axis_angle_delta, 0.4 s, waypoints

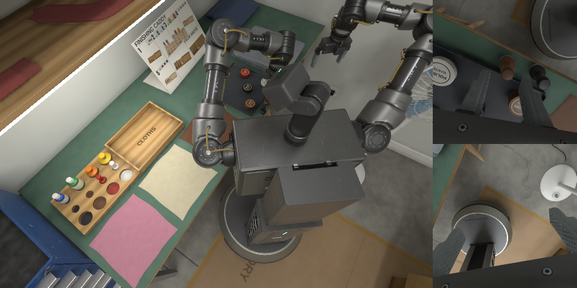R 507 -275 194, 0 0 -100, 10 -100 0, 110. L 453 -33 100, 0 0 -100, -90 43 0, 39. Base. Camera -244 253 958, 46 0 -89, -9 -100 -4

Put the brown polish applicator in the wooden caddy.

right position: 0.0 0.1 0.0
left position: -0.3 0.9 -5.7
base: 0.0 0.0 0.0
